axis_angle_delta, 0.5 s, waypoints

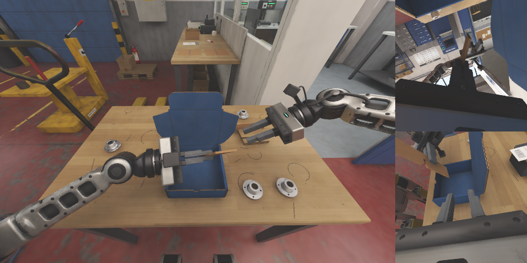R 400 -157 175, -3 86 -51, 100 5 2, 28. L 324 -27 175, 21 -97 -8, 84 13 53, 3. Base. Head 0 45. Camera 121 0 467, 71 0 -71, 0 -100 0

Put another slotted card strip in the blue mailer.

right position: 10.9 -5.0 -4.2; rotation: -1.00 -0.06 0.04 31.3
left position: 0.4 2.4 0.2; rotation: 0.21 -0.96 0.18 38.2; gripper: 0.0
base: 0.0 0.0 0.0
